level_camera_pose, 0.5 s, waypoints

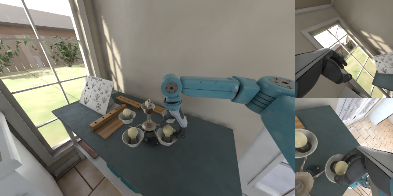R 96 339 324, -39 91 17, 83 42 -35, 53, tips 15 13 124, 22 80 125, 4 81 126. L -582 -164 166, -18 82 54, 26 57 -78, 30, tips 16 -24 124, 21 -69 125, 4 -69 125. Base. Head -18 28. Camera 535, 0 48 88, 100 0 0
R524585331461591517583542465053t500500500i500500500m500500500 L354459291482582554526557422030t500500500i500500500m500500500 B500500500 E500500

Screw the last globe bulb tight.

R524585331461591517583542464036t500509500i500492500m500490500
